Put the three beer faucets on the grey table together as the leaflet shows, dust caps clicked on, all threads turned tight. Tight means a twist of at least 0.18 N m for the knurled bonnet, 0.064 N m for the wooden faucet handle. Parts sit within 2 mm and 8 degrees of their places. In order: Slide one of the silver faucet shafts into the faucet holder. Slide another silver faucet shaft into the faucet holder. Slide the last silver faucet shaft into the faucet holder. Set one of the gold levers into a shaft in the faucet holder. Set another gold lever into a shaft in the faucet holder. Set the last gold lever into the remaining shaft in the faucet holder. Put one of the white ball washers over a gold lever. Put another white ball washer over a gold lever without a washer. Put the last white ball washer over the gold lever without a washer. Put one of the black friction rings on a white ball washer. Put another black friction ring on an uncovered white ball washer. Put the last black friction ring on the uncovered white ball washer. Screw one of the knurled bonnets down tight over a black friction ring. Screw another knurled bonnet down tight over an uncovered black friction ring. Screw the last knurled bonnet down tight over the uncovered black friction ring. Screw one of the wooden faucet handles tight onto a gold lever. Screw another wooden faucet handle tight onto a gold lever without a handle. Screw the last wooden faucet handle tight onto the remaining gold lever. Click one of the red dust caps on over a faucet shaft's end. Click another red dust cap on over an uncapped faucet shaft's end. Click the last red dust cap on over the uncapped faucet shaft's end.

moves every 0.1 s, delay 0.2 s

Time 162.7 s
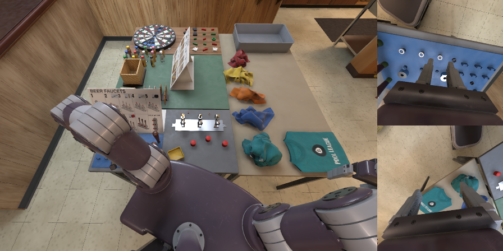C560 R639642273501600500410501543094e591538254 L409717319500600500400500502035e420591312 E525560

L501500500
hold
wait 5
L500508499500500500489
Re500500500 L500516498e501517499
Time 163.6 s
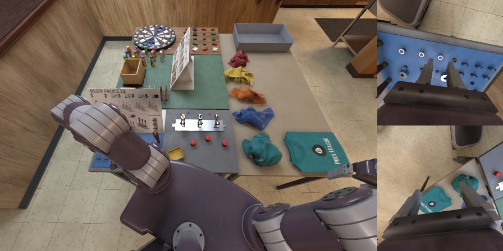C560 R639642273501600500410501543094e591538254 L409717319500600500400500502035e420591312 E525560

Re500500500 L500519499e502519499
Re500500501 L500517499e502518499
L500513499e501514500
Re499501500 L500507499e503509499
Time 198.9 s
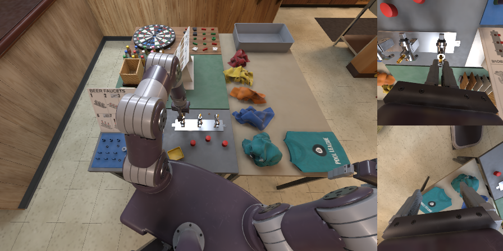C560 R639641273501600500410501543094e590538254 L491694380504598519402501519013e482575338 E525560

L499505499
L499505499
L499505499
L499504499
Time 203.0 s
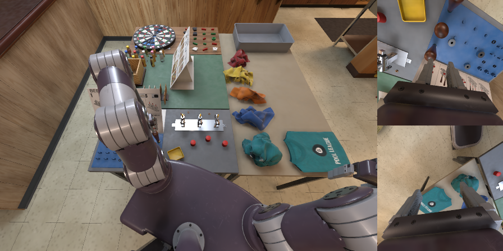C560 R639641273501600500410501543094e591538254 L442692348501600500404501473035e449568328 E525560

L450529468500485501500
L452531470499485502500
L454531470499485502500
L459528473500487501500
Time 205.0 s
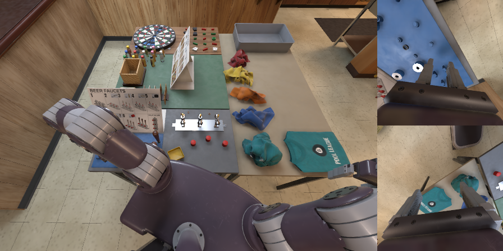C560 R639641273501600500410501543094e591538254 L397719320500600500427501431035e412594312 E525560

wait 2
L510498507500491500500
L521498515500482500500
L530498521500474500500
L535498524500470500500e521496523
L532499522500473500500e522498521
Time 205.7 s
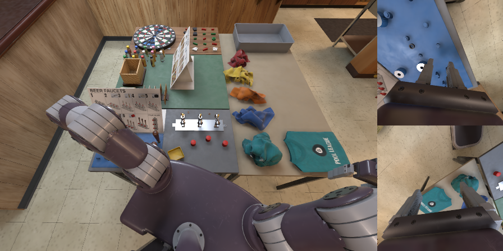C560 R639641273501600500410501543094e591538254 L401719323500600500437500422035e415593315 E525560

L527499518500478499500e519498516
L517498512501485500500e515499510
Re500500500 L510499506500491500500e511500503
L505499503
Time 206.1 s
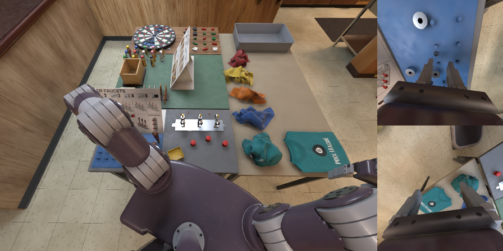C560 R639641273501600500410501543094e591538254 L414718332500600500473500404035e423592324 E525560

hold
hold
hold
hold
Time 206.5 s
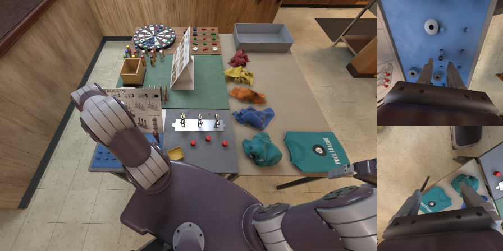C560 R639641273501600500410501543094e591538254 L417718334500600499481499402035e427592325 E525560

hold
hold
L500508499501500500489
L499517498
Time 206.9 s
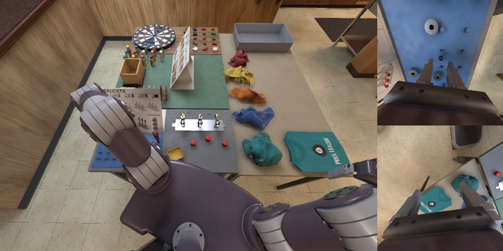C560 R639641273501600500410501543094e591538254 L417718334500600499481499402035e427592325 E525560

Re500500501 L499521498e500521497
Re500500501 L499519499e502520497
L500513498
L500508498
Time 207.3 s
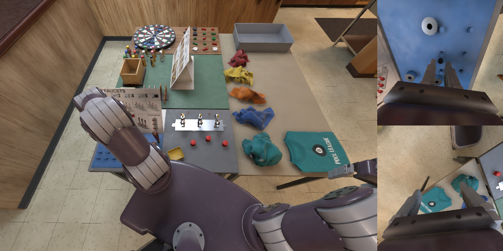C560 R639641273501600500410501543094e591538254 L417724334500600500481500402024e426598325 E525560

L500503499
hold
hold
L500499500500500500485
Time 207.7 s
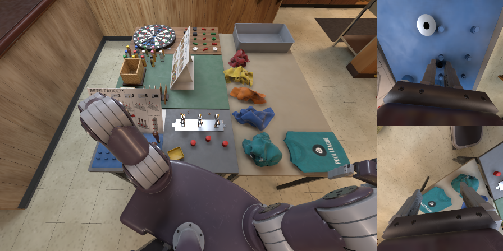C560 R639641273501600500410501543094e591538254 L417729334500600500481500402024e426603325 E525560

hold
L500500499
hold
hold
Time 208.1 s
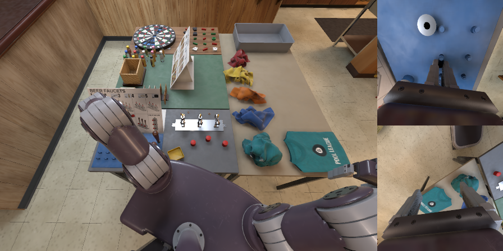C560 R639641273501600500410501543094e591538254 L417729334500600500481500402013e426603325 E525560

hold
L501488500
L504475501500503500500
L512464504500510500500
L520456507500516500500
L526449509500521500500
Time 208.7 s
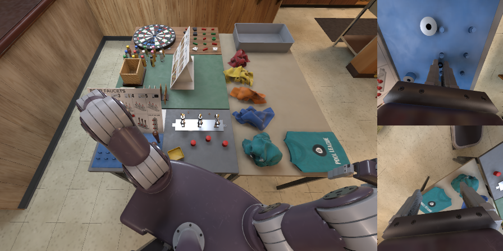C560 R639641273501600500410501543094e591538254 L418723334500600500479500402013e427597324 E525560

L531447510499523499500
L537451513499525499500
L544460516499525499500
L551473520499525499500
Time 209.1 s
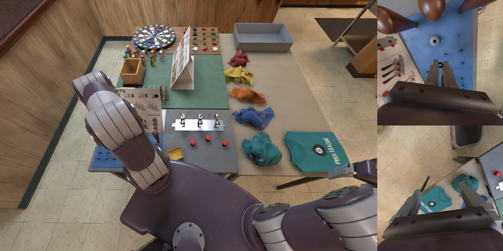C560 R639641273501600500410501543094e591538254 L428702338499600501452500412013e438577324 E525560

L558485523500525499500
L560493523500524498500
L561496523500524498500
L561498522500524499500
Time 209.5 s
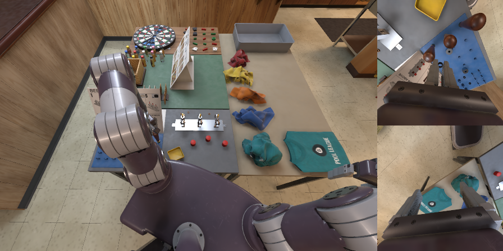C560 R639641273501600500410501543094e591538254 L449690346498600500423499436013e456566326 E525560

L561499522500523499500
L560500522500523498500
L560500522500524498500
L560500522500524498500
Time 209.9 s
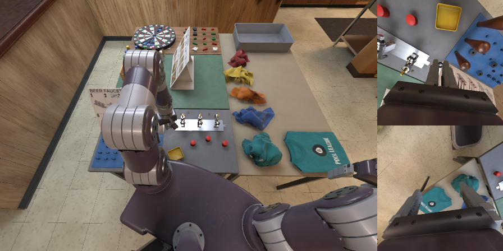C560 R639641273501600500410501543094e590538254 L475689356498600500406498467013e474567330 E525560

L561499523501523498500
L561499523502521498500
L559500522503518499500
L556500521506512498500
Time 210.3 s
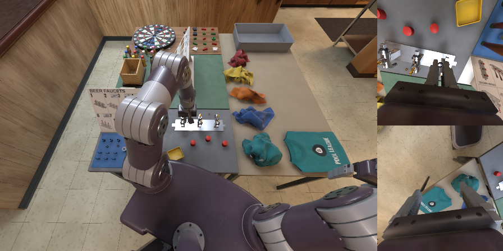C560 R639641273501600500410501543094e590538254 L501690366499600500400499502013e490572333 E525560

L550499520509504497500
L540498517509501497500
L531498513507501498500
L520499508505500498500
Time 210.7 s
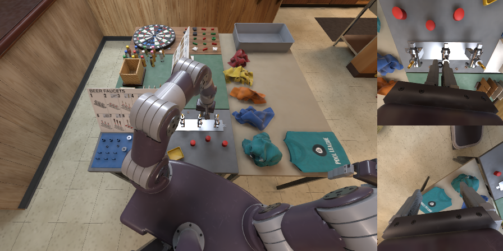C560 R639641273501600500410501543094e590538253 L525690375500600508402499519013e502578334 E525560

L512499505
L505499502
hold
hold
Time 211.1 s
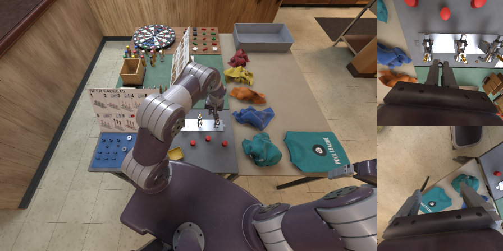C560 R639641273501600500410501543094e590538254 L535690380502599515402500519013e507581333 E525560

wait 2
L498499500
L497499500
hold
L498500499501500500500
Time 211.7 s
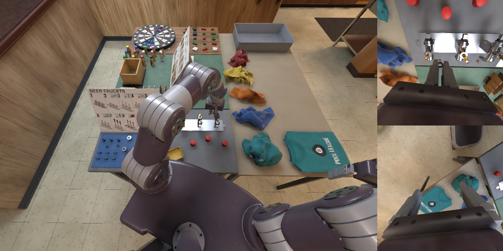C560 R639641273501600500410501543094e590538254 L535690380503599515402500519013e507581333 E525560

hold
hold
hold
hold
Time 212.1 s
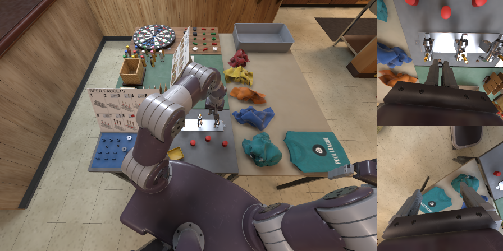C560 R639641273501600500410501543094e590538254 L535690380503599516402499519013e507581333 E525560

hold
L508500500
L517501500
L520502499
L519502500500501499500
L513504499
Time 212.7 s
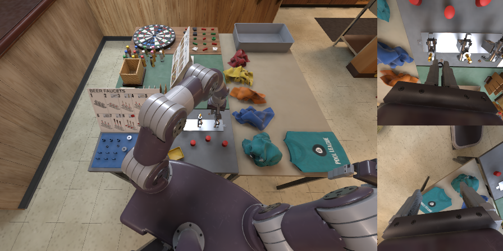C560 R639641273501600500410501543094e590538254 L540690380502599516402499519013e510583333 E525560

L506505500
L501504499500500499500
hold
hold
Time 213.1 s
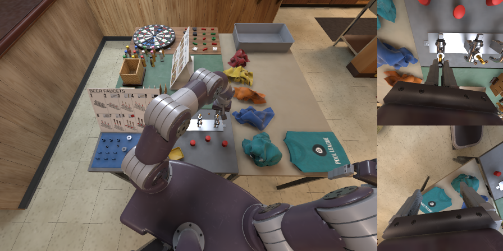C560 R639641273501600500410501543094e590538253 L545692380503599515402500520013e512586333 E525560

hold
L498500500
L498503500
L498504500
L498505500
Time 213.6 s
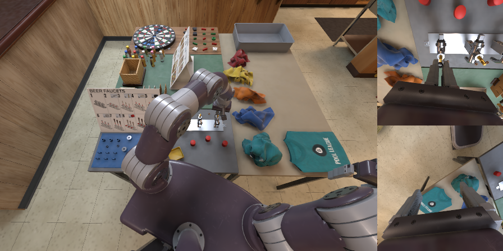C560 R639641273501600500410501543094e590538254 L545693380503599515402500520013e512586333 E525560

L498505499
L499505498
L499504499
L499504499
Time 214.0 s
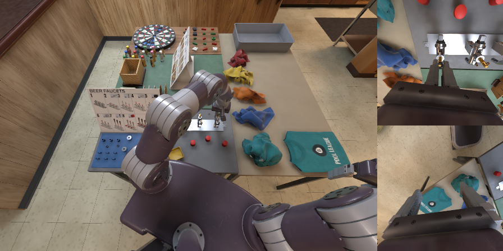C560 R639641273501600500410501543094e590538253 L545695380503599515402500520013e513588333 E525560

L498505499499500500500
L498504500498500501500
L499503501497500501500
L499503501495500501500
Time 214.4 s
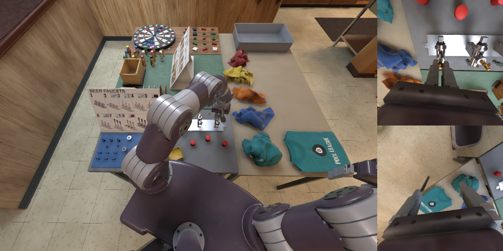C560 R639641273501600500410501543094e590538254 L545698380503599515402500520013e513590334 E525560

L498504500493500501500
L499504499492500501500
L499504498492500501500
L498505499
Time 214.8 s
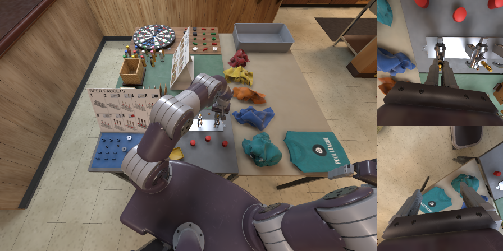C560 R639641273501600500410501543094e590538253 L545700380501600507402500520013e513594336 E525560

L498505500
L499503499
hold
hold
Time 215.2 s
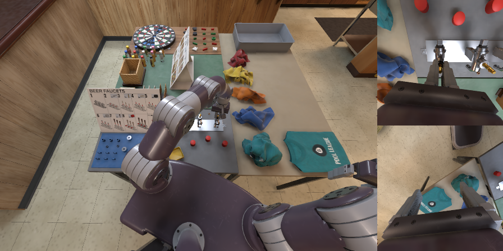C560 R639641273501600500410501543094e590538253 L545702380500600500402500520013e514598338 E525560

L499499500
hold
hold
hold
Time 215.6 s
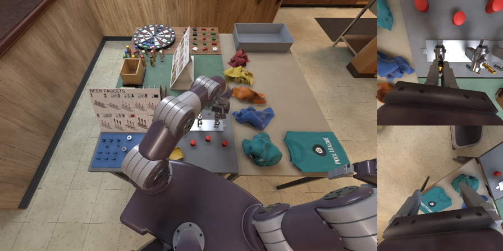C560 R639641273501600500410501543094e590538254 L545702380500600500402500520013e514598339 E525560

hold
L499499499500500500513
hold
hold
hold
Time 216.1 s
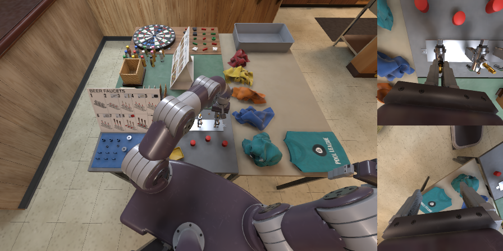C560 R639641273501600500410501543094e590538253 L545702380500600500402500520025e514598338 E525560

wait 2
L498489497
L497478494500500500509
L490472490
L480472488499499500500
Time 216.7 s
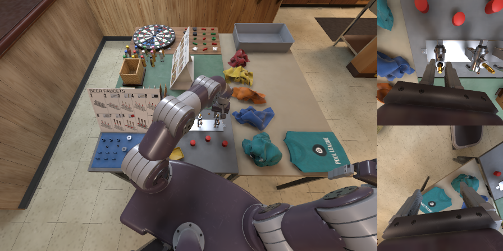C560 R639641273501600500410501543094e590538253 L545700379500600500402500520026e513596338 E525560

L463481488499498500500
L447493487
L440499487500498501500
L438500487500498501500
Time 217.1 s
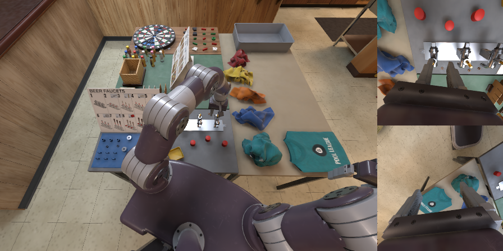C560 R638641273501600500410501543094e590538254 L536690375500600500402500518035e508583335 E525560

L438500486499498501500
L438500485499498501500
L439501486500498501500
L438501486500498501500
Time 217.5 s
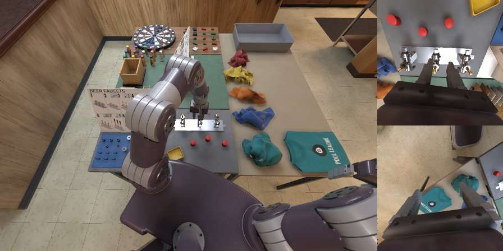C560 R639641273501600500410501543094e590538253 L510690370500600500401500516035e494574334 E525560

L437500486500498501500
L438500486500498501500
L438500486499498501500
L439501486499498501500
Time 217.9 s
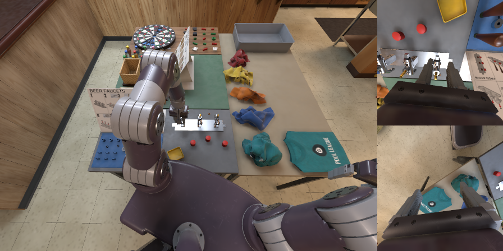C560 R639641273501600500410501543094e590538254 L484690364501600500401501513035e479570334 E525560

L438502486500498502500
L438502485500498502500
L439504485500498502500
L439508485500498502500
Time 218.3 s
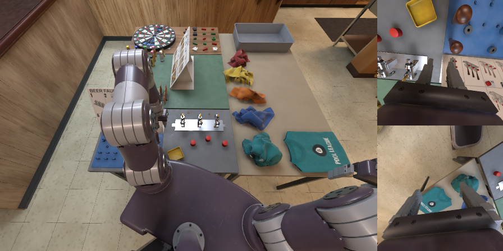C560 R639641273501600500410501543094e591538254 L458690358501600500401501510035e462568332 E525560

L441514486500498501500
L442520486499498501500
L444525487499498502500
L445528487500498502500
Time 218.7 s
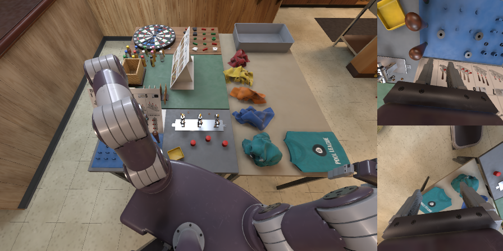C560 R639641273501600500410501543094e591538254 L433694352501600500400501507035e444572330 E525560

L448529487500498502500
L450528487500498502500
L456525488500498501500
L462521490
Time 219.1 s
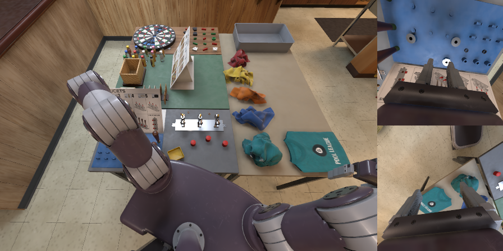C560 R639641273501600500410501543094e591538254 L410706347501600500400501505035e428585327 E525560

L469517492500499502500
L477513494500499502500
L486508496
L493503497
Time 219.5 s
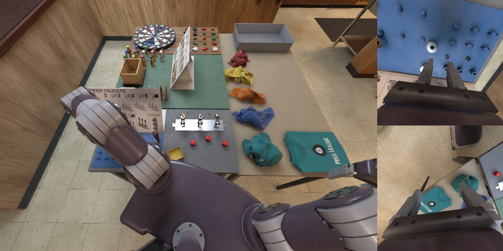C560 R639641273501600500410501543094e591538254 L394716344501600499400501503035e417596324 E525560

L497501498
hold
hold
hold
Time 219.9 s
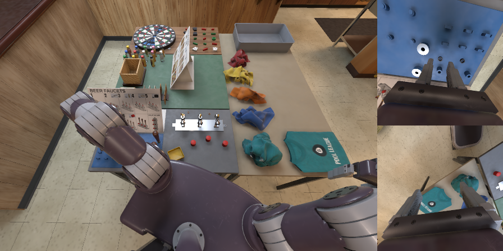C560 R639641273501600500410501543094e591538254 L389719343500600500400500502035e415600323 E525560

hold
hold
L502499500
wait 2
L501499499
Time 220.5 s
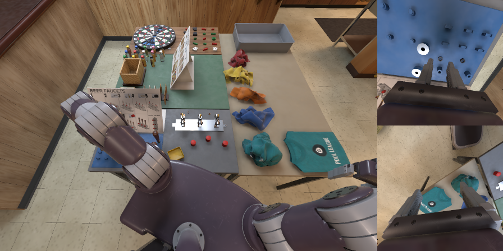C560 R639641273501600500410501543094e591538254 L390719343500600500400500502035e415600323 E525560

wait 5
L500508499500500500489
L499516499
L498518500
L499517500501499500500
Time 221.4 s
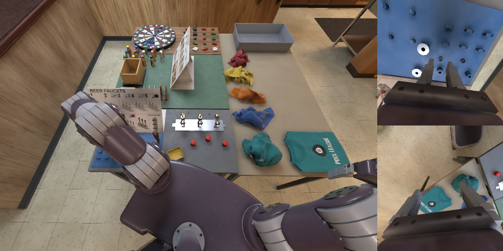C560 R639641273501600500410501543094e591538254 L390720343500600499400500502024e415601323 E525560

L500513500
L500508500
hold
hold
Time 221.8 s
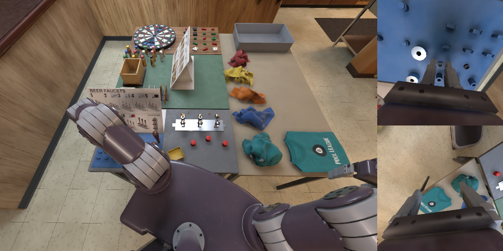C560 R639641273501600500410501543094e591538254 L389728343501600500400501501024e414608323 E525560

L500499499500500500485
hold
hold
hold
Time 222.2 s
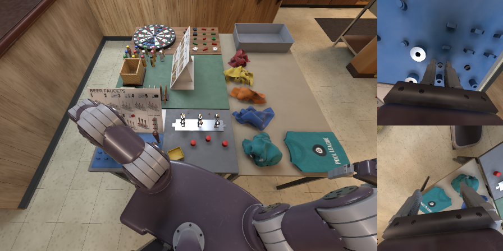C560 R639641273501600500410501543094e591538254 L389729343500600500400500501015e414609324 E525560

hold
hold
L503489500
L507478501
L519473505500502500500
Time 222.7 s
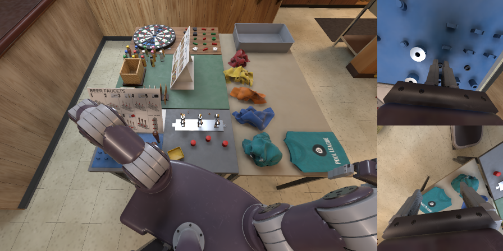C560 R639641273501600500410501543094e591538254 L389728343500600500400500501013e414609324 E525560

L532470509
L542468512500503499500
L547467513500503499500
L549465514500503499500
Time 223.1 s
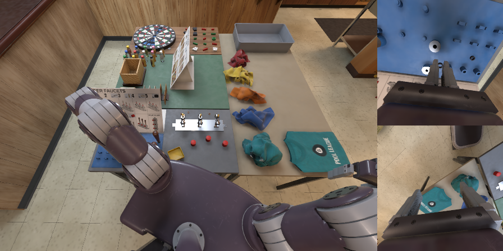C560 R639641273501600500410501543094e591538254 L399716346499600500400499503013e419597326 E525560

L549465514500503499500
L549466514500503498500
L550469513500503498500
L551473514500503499500e538477502
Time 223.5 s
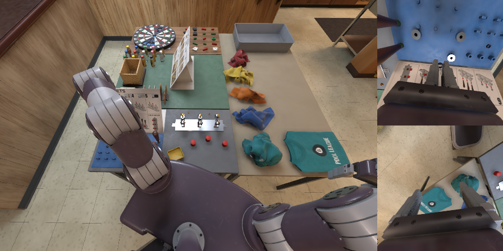C560 R639641273501600500410501543094e591538254 L420701352499600501400499508013e433581330 E525560

L554479516500503499500e539483502
L557486516499503498500
L558492517500503498500
L559495518500503498500
